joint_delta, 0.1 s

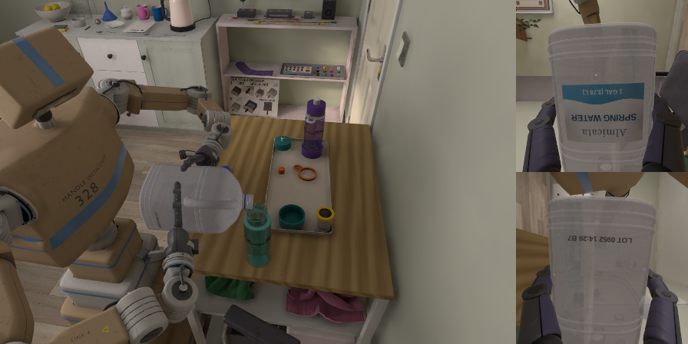R joints 73 49 -70 96 -27 59 67, 376 -91 248, -28 96 1, 4 0 100, 126, tips 0 -76 145, 0 68 147. L joints 69 39 -70 107 -18 30 74, 370 -18 247, -12 -99 1, -5 -1 -100, 126, tips 0 75 145, 0 -70 148. Torso joints 394. Base. Camera 658 -609 847, -13 74 -66, 99 15 -3

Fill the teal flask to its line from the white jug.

R503499502505500495503487t500536506i500454503 L506497501502498496500488t500466506i500546504 B500500500
